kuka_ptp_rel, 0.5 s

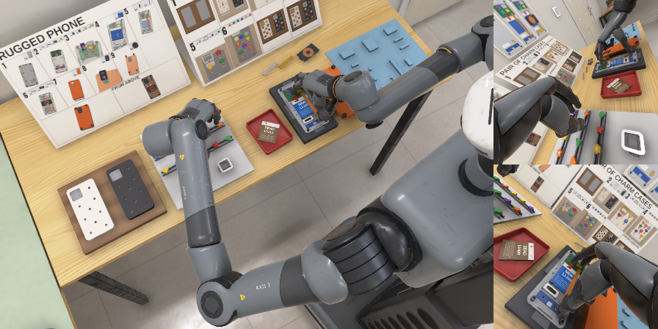R joints 42 54 -75 130 12 -79 92, 478 -58 49, 7 5 -100, 100 -1 7, 91, tips 17 -7 124, 28 100 125, 6 101 125, -13 40 67. L joints 19 50 -12 108 84 -70 -31, 560 211 104, 4 -18 -98, -49 86 -17, 21, tips 17 -28 123, 25 -66 125, 6 -65 125, -14 -66 121. Torso joints 630. Base. Camera 62 438 1147, 32 -21 -93, -61 -79 -3

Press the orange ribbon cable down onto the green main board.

R: PTP_REL {A1 -0.18, A2 -0.27, A3 -0.20, A4 -0.56, A5 -0.36, A6 0.34, A7 0.04}
R: GRIP(90.8)
L: GRIP(20.8)
